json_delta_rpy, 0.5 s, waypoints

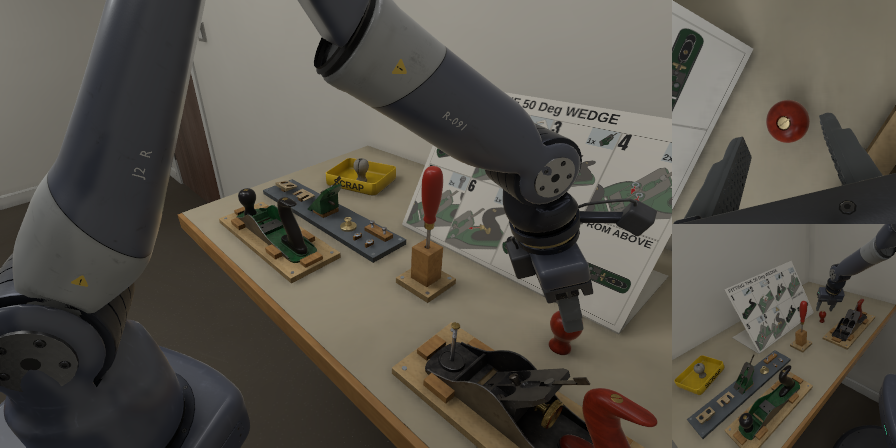R 388 -445 87, 24 -31 -92, -94 -30 -14, 57. Base. Camera -90 -360 464, 77 37 -51, 40 -92 -7

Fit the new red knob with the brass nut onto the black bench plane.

{"arm": {"position": {"x": 5.5, "y": -10.6, "z": -36.3}, "rotation": {"roll": 0.2, "pitch": 0.1, "yaw": -0.5}, "grip": 0.43}}
